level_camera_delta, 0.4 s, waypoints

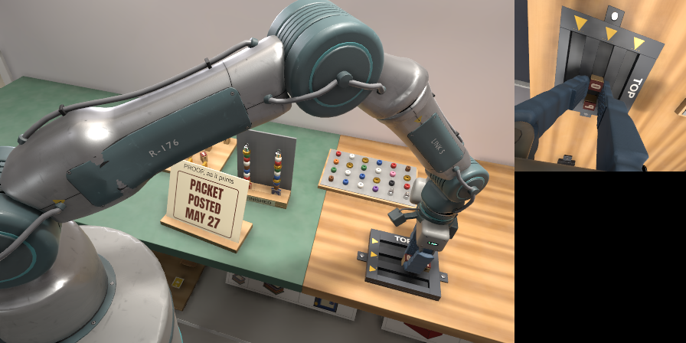R 351 656 486, 0 100 3, 31 -2 95, 19. Base. Camera 686, 1 65 76, 100 -2 0

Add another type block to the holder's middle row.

R500500500500500500515 B500499500
